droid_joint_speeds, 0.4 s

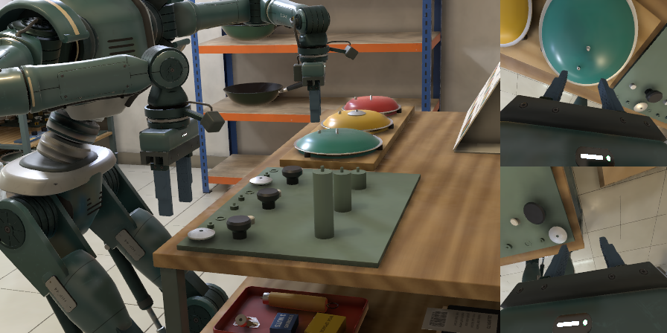R joints 69 78 -70 124 -94 92 -134, 356 -328 96, 0 -1 -100, 0 -100 1, 58. L joints 93 65 -95 115 -90 88 -116, 407 283 103, 0 1 -100, 23 -97 -1, 58. Torso joints 323. Base. Camera 872 -1310 461, -35 89 -28, 93 35 -6

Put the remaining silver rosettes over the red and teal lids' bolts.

[-0.03, -0.23, -0.04, 0.05, -0.10, 0.02, 0.23, 0.47, -0.02, -0.70, -0.06, 0.19, -0.05, -0.10, 0.65, 0.47, -0.009, 0.000, 0.000, 0.000]
